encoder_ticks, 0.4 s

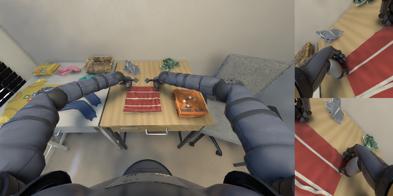R joints 76 17 -103 63 52 -44 59, 687 -69 815, 0 0 -100, 99 16 0, 31, tips 15 23 124, 21 69 125, 4 69 125, -12 70 121, -28 72 109. L joints 71 27 -92 67 48 -45 52, 689 143 815, 1 0 -100, -99 12 -1, 30, tips 15 -24 124, 21 -69 126, 4 -69 125, -12 -70 121, -28 -72 109. Torso joints 702. Base. Head 0 52. Camera 123 0 1407, 62 0 -79, 0 -100 0
2916,2242,875,2767,2638,1547,2719,31,15,23,124,21,69,125,4,69,125,-12,70,121,-28,72,109,2852,2355,998,2816,2597,1532,2634,30,15,-24,124,21,-69,126,4,-69,125,-12,-70,121,-28,-72,109,702,0,0,2048,2049,2640

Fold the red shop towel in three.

2912,2244,874,2770,2632,1549,2724,19,15,30,125,21,64,125,4,63,125,-12,66,121,-28,67,109,2847,2357,997,2818,2595,1532,2637,19,15,-29,124,21,-62,126,4,-64,125,-12,-65,121,-28,-67,109,702,0,0,2048,2047,2640
